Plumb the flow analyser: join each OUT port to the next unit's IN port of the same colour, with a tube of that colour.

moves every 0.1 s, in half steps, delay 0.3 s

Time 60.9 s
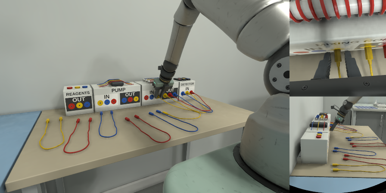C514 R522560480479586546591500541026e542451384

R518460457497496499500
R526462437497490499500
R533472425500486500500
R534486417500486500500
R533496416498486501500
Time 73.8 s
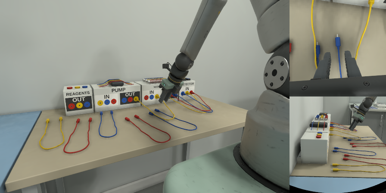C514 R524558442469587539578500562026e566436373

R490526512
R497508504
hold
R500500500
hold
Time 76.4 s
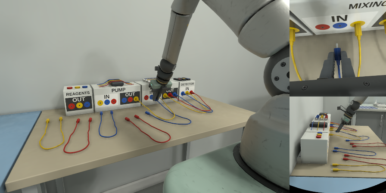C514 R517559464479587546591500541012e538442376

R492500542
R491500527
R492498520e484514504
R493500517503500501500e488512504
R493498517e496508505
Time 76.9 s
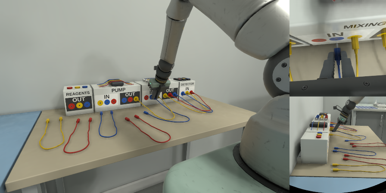C514 R516559472480587545591501541012e534447378

R490496521504500500500e498508505
R488496524505500502500e498510505
R488494529e499510507
R486494530508500503500
R486492530
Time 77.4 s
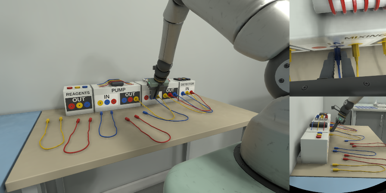C514 R515559475480587545591501541012e531450379

hold
hold
R491496518508500503500
R497498508505500502500
R499498503503500501500
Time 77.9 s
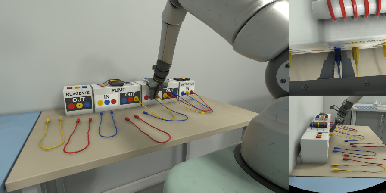C514 R514559476480587544591501541012e530452380

R501500497
R501500497
R501500497500500500500
hold
hold
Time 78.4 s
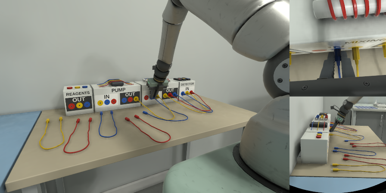C514 R514559476479587545591500541012e531450380

R503500496500500500514
hold
hold
hold
R502492495
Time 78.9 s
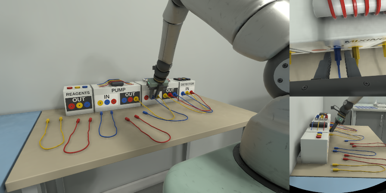C514 R515559475480587546591500541026e531450380

R506474486
R506462468500496500500
R501460445500490500500
R495470428498484501500
R488484419498482501500
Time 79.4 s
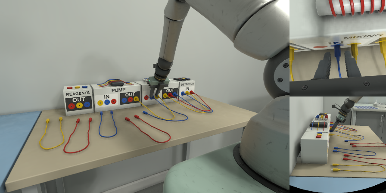C514 R515554471479587545591500542026e533445376

R484496416500482500500
R483502414499482498500
R484508416499482498500
R482514417500482500500
R488516428498484501500
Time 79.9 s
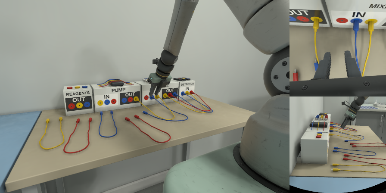C514 R512550449472587541583500556026e543432366

R492518448498488501500
R493514470500492500500
hold
R499502498
R500502500
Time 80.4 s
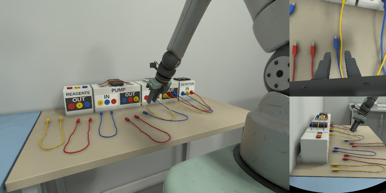C514 R509554433467587537575500566026e555429366

hold
R489500510500500500494
R471502526
R454510542e432520512
R448520547e430530520
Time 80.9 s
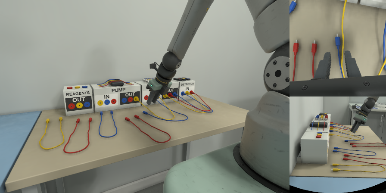C514 R508554433467587537575500567020e556430367

R453534544501502502500e449540533
R464550534e481548546
R478556523
R491548509
R502530504
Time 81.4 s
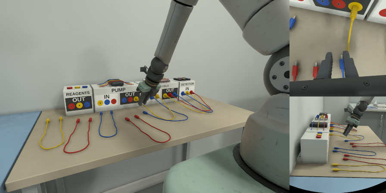C514 R496562444467587537575500566020e541439374

R513514504
R520504499
R520500487
R519500484
R514500484
